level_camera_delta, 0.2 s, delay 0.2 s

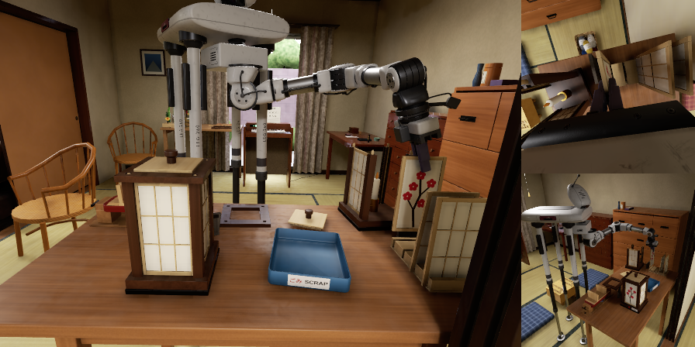R 406 158 660, 34 94 -4, 1 -4 -100, 5. Base. Camera 386, 1 27 96, 100 -3 0

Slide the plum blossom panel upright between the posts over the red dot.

R500482500500500500497 B500500500
